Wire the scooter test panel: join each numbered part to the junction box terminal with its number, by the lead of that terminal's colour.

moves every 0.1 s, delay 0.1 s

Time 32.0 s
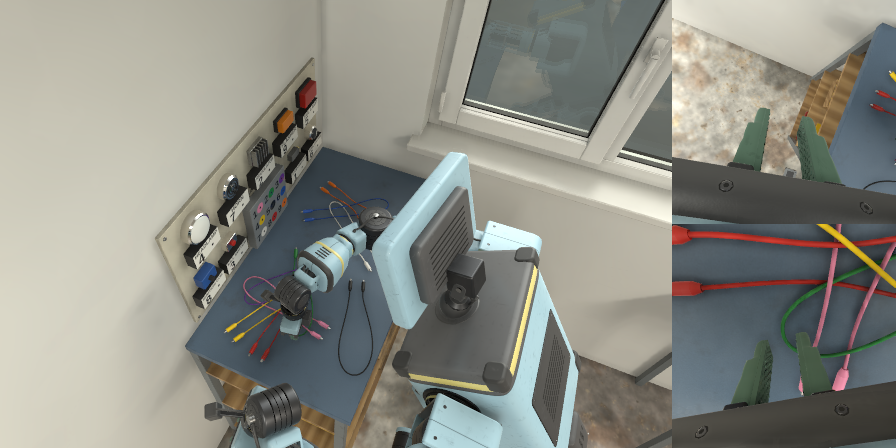C551 R474811403500600500523500597021e528758458 L452747318459590510525500597028e495749259

hold
R500499500
hold
hold
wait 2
R500507500
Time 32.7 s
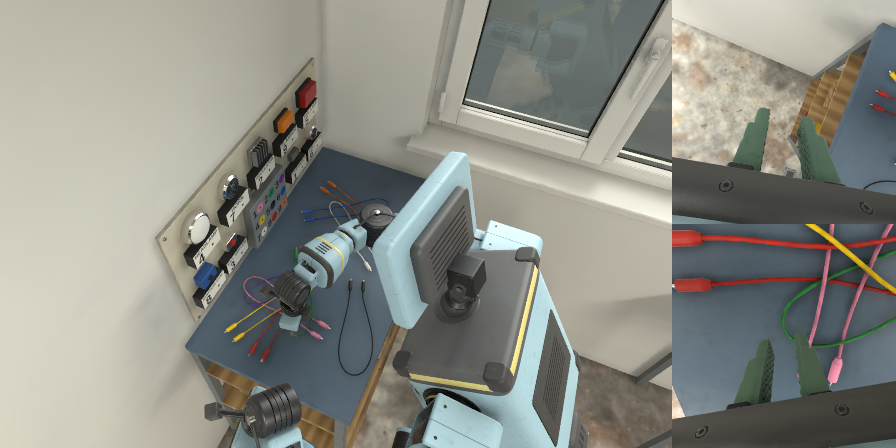C551 R474808403500600500523500597021e528757458 L452747318459591510525500597028e495749259

R499515500
R499520500
R499521500
R499517500
R499511500
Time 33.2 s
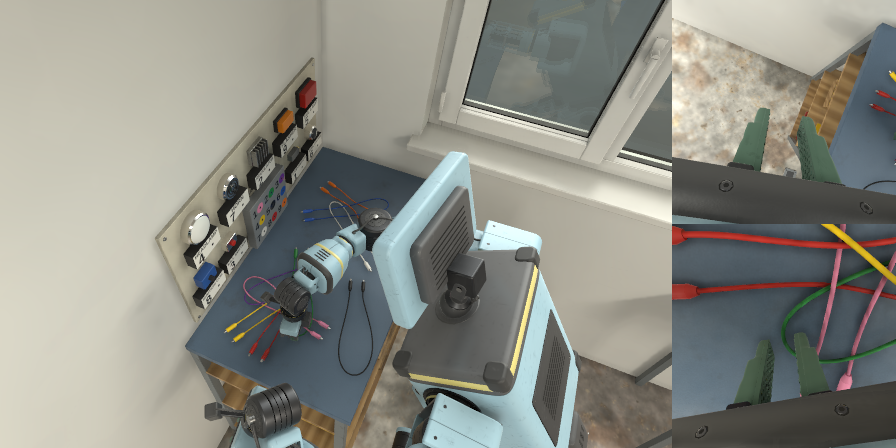C551 R473818403500600500523500597021e528763457 L452747319459591510525500597028e495749259

R500505500
hold
hold
R500500500500500500479
hold
